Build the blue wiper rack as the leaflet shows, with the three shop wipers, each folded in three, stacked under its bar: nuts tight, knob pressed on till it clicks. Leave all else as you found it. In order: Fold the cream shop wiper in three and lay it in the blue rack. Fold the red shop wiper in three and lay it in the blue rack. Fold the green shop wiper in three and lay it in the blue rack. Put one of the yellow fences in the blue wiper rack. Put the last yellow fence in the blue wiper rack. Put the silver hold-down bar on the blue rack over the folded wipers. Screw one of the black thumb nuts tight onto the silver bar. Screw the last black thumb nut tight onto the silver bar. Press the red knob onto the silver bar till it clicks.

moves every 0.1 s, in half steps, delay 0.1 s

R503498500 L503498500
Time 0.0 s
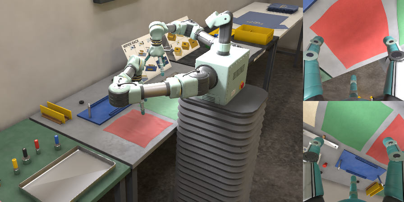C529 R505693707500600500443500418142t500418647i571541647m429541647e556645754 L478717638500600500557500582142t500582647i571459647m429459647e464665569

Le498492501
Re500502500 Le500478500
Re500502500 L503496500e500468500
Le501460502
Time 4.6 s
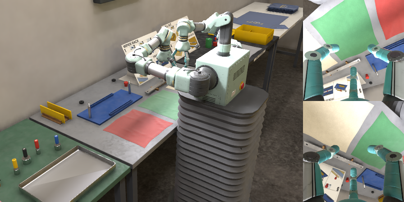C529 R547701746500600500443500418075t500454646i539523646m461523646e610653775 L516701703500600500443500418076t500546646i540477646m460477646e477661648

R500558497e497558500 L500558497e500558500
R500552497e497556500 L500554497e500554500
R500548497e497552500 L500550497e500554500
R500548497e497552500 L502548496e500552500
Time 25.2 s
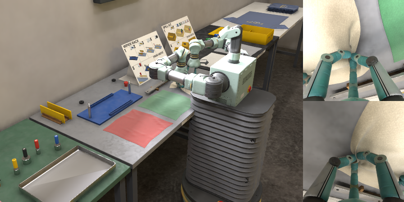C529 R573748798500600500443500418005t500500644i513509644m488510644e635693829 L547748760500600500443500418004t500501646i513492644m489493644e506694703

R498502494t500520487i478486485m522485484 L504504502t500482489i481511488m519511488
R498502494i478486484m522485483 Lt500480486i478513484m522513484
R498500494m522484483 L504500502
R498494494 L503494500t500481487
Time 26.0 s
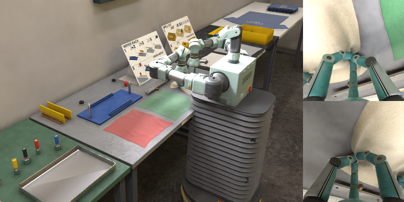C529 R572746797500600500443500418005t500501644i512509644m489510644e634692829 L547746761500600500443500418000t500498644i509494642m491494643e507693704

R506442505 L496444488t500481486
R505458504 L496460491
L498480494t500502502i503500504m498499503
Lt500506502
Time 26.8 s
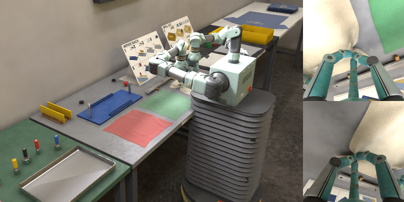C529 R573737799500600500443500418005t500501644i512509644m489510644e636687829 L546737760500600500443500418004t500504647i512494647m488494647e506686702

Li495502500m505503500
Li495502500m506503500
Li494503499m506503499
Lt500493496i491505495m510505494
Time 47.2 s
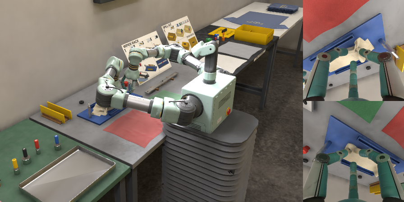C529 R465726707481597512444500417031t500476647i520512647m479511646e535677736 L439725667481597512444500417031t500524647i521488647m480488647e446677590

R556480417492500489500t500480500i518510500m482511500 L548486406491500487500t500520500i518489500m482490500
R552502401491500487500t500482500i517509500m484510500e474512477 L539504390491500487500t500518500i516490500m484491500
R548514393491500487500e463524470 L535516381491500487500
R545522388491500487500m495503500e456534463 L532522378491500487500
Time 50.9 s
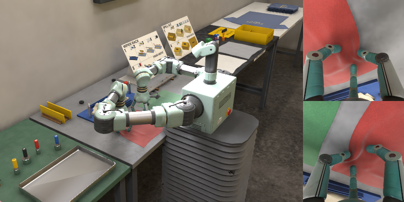C529 R484748668500600499444499417043t500484645i537519646m473515645e524695726 L456748627500600500444500417042t500517645i534481646m473485645e447691558

Rt500514493i478488490m519489490 L504498505t500486493i479512490m519511490
R500496497t500512496i490494496m514491494 Lt500491498i490506497m510506497
Rt500512495m514491493 L507496503t500491497m510507496
R500496497t500514494i489494495m516490492 Lt500489495i491506496m512508493
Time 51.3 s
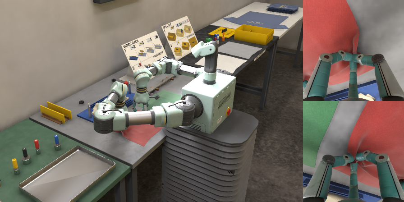C529 R484748668500600500444500417004t500495640i512507639m490507640e523696726 L456748628500600500444500417000t500503639i508495638m493495638e447692558

Rt500516491i487493493m518489489 L505498504t500484493i488508494m515511491
R500498497t500517491i486492492m519488489 Lt500485495i490506496m513510493
Rt500518490m519487488 L505498504t500488496i494504498m509508496
R500498497i485491491m520487487 L505498504t500491497i498502500m505507498
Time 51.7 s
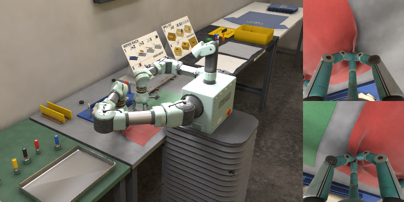C529 R483748668500600500444500417004t500496643i511507641m490508642e523695725 L456748628500600500444500417000t500502643i507494640m495493641e447691559

Lt500494498i501501501m503505499
R500500497t500516490i487491491m519487487 L502500503t500496499i503500502m501504500
R500500497t500515491i488492492m517488489 L502500503t500497499i504500502m499503500
Rt500514492i490493494m515489491 L505500504t500498500i504499502m499503501
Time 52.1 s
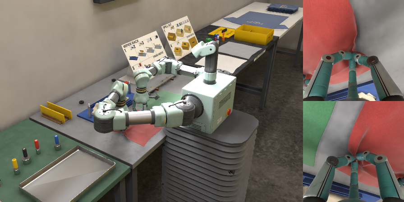C529 R483748667500600500443500418003t500497644i511508642m490508643e523695725 L456748628500600500444500417000t500502645i510493643m493492644e447691559

R500500497t500512493i492494495m514490492 L505502504t500498500i504499502m498502501
R500500497t500511494i493495496m512490493 Lt500499500i504499502
R499500496t500510495i495496497m511491494 L505502504i503499501
Rt500509496i497497498m509492495 Lm499501500
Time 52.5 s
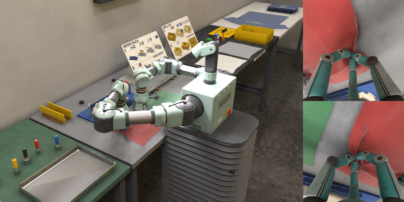C529 R483748667500600500443500418004t500497644i512508642m490508644e522695725 L457748629499600500444500417005t500503647i514492645m491493646e447691560

Rt500511494i494496496m512491493 L504504505t500496498i499500499m501503499
R500502497t500519489i485491491m520486486 L505504504t500489494i490506495m510507494
R499502496t500521486i483489488m523485483 L505504504t500481488i480511488m519513486
R499502496i483489488 L505502504t500477484i476514483m524516480
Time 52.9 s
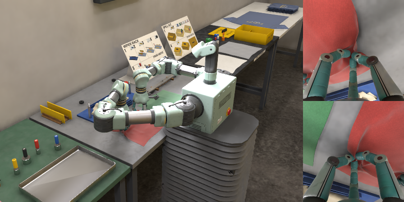C529 R483748666500600500443500418004t500497645i511508642m490508644e522695724 L457748629499600500444500417003t500502646i513492645m491493645e447691560

R499500496t500521486i483489488m523484483 L505500504t500479485i480511485m523516481
R500494497 L504494502i482511486
R500484497 L504484502
R503470500 L502468499
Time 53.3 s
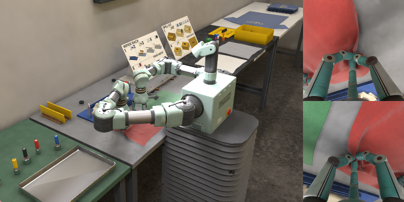C529 R482748666500600500444500417003t500497645i511508642m491508644e522695724 L457748630500600500444500417000t500500645i508495642m494493644e447691561

R506456505 L500454497
R509446509 L500444493i482511487
R510444510 L499444491t500500502i505498505m497502503
R507460507 L498460494i503499505m498503503
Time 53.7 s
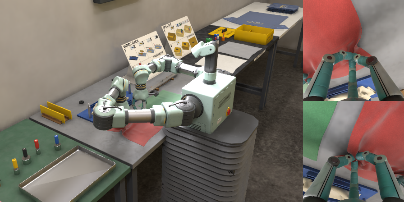C529 R483741667500600500444500417003t500497645i511508642m491508644e522690724 L457741629500600500444500417000t500500645i508495642m494493644e447688560

Lt500499501m499503502
R503494500 Lt500502499i498501501m504504500
Li495503500m505504499
Lm505505499
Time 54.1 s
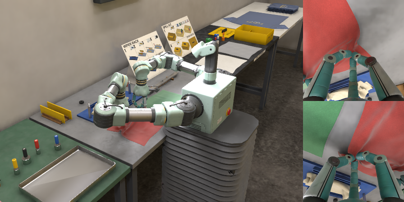C529 R483736667500600500444500417003t500497645i511508642m491508644e523687725 L456736628500600500444500417002t500503648i511494647m491493647e447685559

Li495503500
Lt500504499i500500499m499499499
L503498500t500511499i507495499m491495499
Rm523484482 L503500500t500518499i515491499m484490499
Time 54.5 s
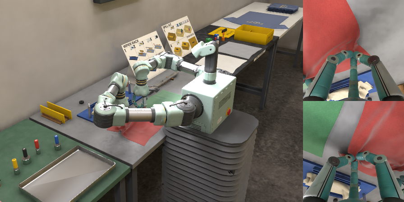C529 R483736667500600500444500417003t500497645i511508642m491508644e523687724 L456736628500600500444500417001t500507648i508496648m492496648e447685559

L504502502t500519500i521487500m478487500
L506502501t500521500i519489500m481489500
L506502501m488493500
L506502501
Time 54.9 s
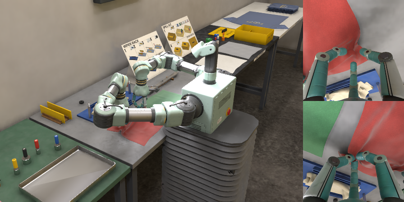C529 R483736667500600500444500417003t500497645i511508642m491508644e523687724 L457737629500600500444500417043t500528647i526485647m474485647e447685560

L504504502
L504504502
hold
L506502501
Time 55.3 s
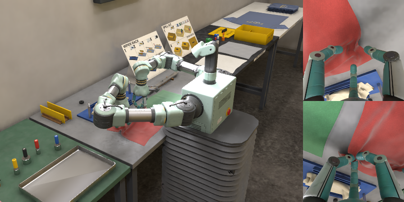C529 R483736667500600500444500417003t500497645i511508642m491508644e523687724 L457738629500600500444500417058t500537647i532482646m468482647e447686560

L506502501
L506502501
L504502502
L504502502
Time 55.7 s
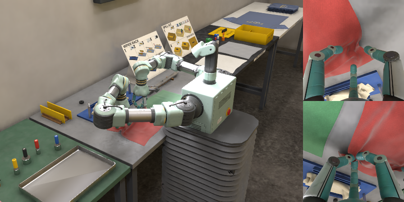C529 R483736667500600500444500417003t500497645i511508642m491508644e523687724 L457739629500600500444500417058t500537647i532482646m468482647e447687560

L506502501
L506502501
L506504501
L504506502
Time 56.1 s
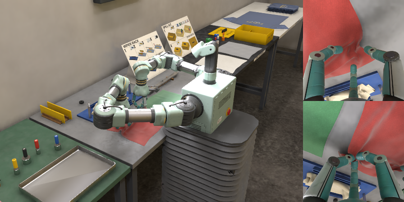C529 R483736667500600500444500417003t500497645i511508642m491508644e523687724 L458740629500600500444500417058t500537647i532482646m468482647e447687560

L504510502
L503514500
L503518500
L503522500
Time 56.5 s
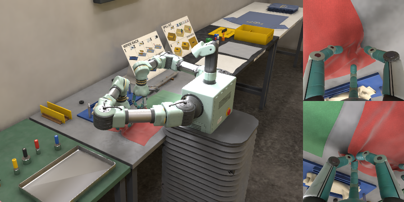C529 R483736667500600500444500417003t500497645i511508642m491508644e523687724 L458742629500600500444500417058t500537647i532482646m468482647e447688560

L504526499
L504528499
L503518500500502500500
hold
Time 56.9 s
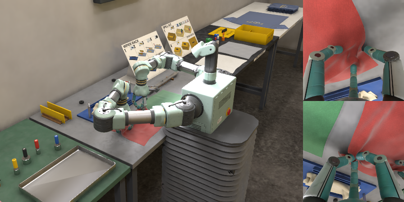C529 R483736667500600500444500417003t500497645i511508642m491508644e523687724 L458747629500600500444500417058t500537647i532482646m468482647e447691560

hold
hold
Lt500499500m501499500
Lt500490500i492504500m508504500
L503502500t500487500i490505500m510505500
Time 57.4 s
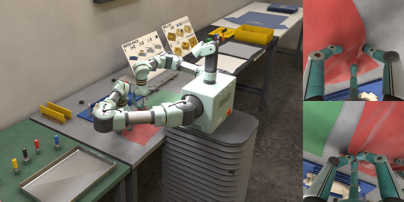C529 R483736667500600500444500417003t500497645i511508642m490508644e523687724 L458748629500600500443500418057t500536647i533482646m468482646e447692560

Lt500487500m510505500
Lt500487500i502498500m500499500
Lt500490500i502498500m502501499
Lt500491496i487508496m516508495
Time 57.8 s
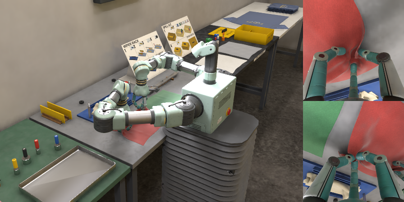C529 R483737667500600500444500417003t500497645i511508642m490508644e523687724 L458748630499600501443500418040t500520647i526485646m471484647e447692560

L507502500t500485491i474515489m528516488
Lt500481487i468520482m533519482
Lt500484491i476515485m524514486
L504496502t500488494i484510490m515509491
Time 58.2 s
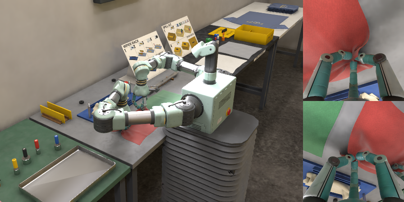C529 R483736667500600500444500417003t500497645i511508642m490508644e523687724 L458748630500600500443500418004t500508641i510494640m491495639e447692561

L504496502m514508492
Lt500487494i483510490m515509491
L504498502t500486493i482510489m516509490
L504498505t500486492i482511488m517509489
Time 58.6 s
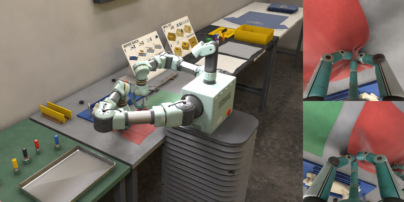C529 R483736667500600500444500417003t500497645i511508642m490508644e523687724 L459748630500600500443500418004t500508642i510494642m491495641e447692561

Lt500485491i481511487m517510488
Li481512487m518510488
L504498502
hold
L505498504t500484491
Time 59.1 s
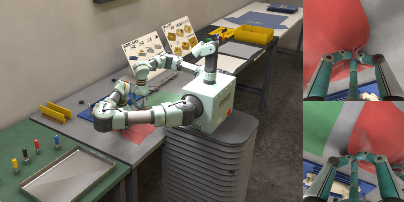C529 R483736667500600500444500417003t500497645i511508642m490508644e523687724 L459748630500600500443500418003t500508643i510494642m491495642e446692562

Li480512486
L505498504
Lm518510487
L504498502t500483490m519511487
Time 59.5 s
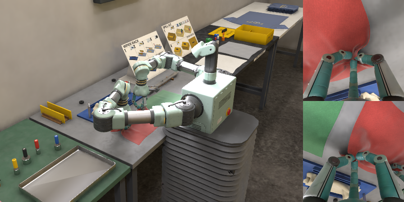C529 R483736667500600500444500417003t500497645i511508642m490508644e523687724 L459748631500600500443500418003t500508643i510494643m491495642e446692562

L504498502
Li479512486
L505498504m519511486
L505494504i479513485
L504486502t500482489
L502474499e502478499
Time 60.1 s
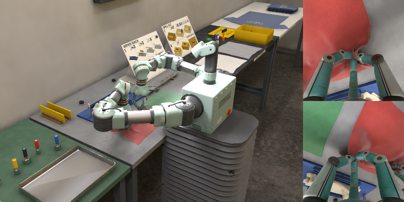C529 R483736667500600500444500417003t500497645i511508642m490508644e523687724 L460748631500600500443500418003t500508644i510494643m491495642e446692563

L500460497e502472496
L498450494
L497442492
L496452495
